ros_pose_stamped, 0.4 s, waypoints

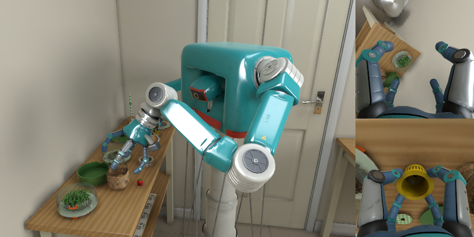R 102 -556 891, 0 0 -100, 99 14 0, 58, tips 0 -35 123, 36 0 123, 0 36 123, -35 0 123. L 497 163 1125, 55 -15 -82, 54 81 21, 93, tips 0 53 123, 54 0 124, 0 -54 124, -54 0 124. Base. Camera 659 827 1492, -43 -83 -35, -89 46 0
right_pose: {position: {x: 0.1024, y: -0.5556, z: 0.8908}, orientation: {x: -0.656, y: -0.754, z: 0.000, w: 0.002}}
right_gripper: {position: 0.0576}
right_thumb: {thumb_x: 0.0000, thumb_y: -0.0347, thumb_z: 0.1229}
right_index: {index_x: 0.0357, index_y: 0.0000, index_z: 0.1225}
right_middle: {middle_x: 0.0000, middle_y: 0.0363, middle_z: 0.1226}
right_ring: {ring_x: -0.0354, ring_y: 0.0000, ring_z: 0.1225}
left_pose: {position: {x: 0.4965, y: 0.1625, z: 1.1248}, orientation: {x: 0.304, y: 0.905, z: 0.018, w: 0.297}}
left_gripper: {position: 0.0934}
left_thumb: {thumb_x: 0.0000, thumb_y: 0.0532, thumb_z: 0.1231}
left_index: {index_x: 0.0536, index_y: 0.0000, index_z: 0.1235}
left_middle: {middle_x: 0.0000, middle_y: -0.0535, middle_z: 0.1235}
left_ring: {ring_x: -0.0535, ring_y: 0.0000, ring_z: 0.1235}
base: {forward: 0.0000, left: 0.0000, turn_left: 0.000}

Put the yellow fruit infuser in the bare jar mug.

right_pose: {position: {x: 0.1023, y: -0.5562, z: 0.9434}, orientation: {x: -0.670, y: -0.742, z: 0.000, w: 0.001}}
right_gripper: {position: 0.0429}
right_thumb: {thumb_x: 0.0000, thumb_y: -0.0206, thumb_z: 0.1186}
right_index: {index_x: 0.0156, index_y: 0.0000, index_z: 0.1161}
right_middle: {middle_x: 0.0000, middle_y: 0.0151, middle_z: 0.1160}
right_ring: {ring_x: -0.0155, ring_y: 0.0000, ring_z: 0.1164}
left_gripper: {position: 0.0936}
left_thumb: {thumb_x: 0.0000, thumb_y: 0.0533, thumb_z: 0.1231}
left_index: {index_x: 0.0539, index_y: 0.0000, index_z: 0.1235}
left_middle: {middle_x: 0.0000, middle_y: -0.0539, middle_z: 0.1235}
left_ring: {ring_x: -0.0539, ring_y: 0.0000, ring_z: 0.1235}
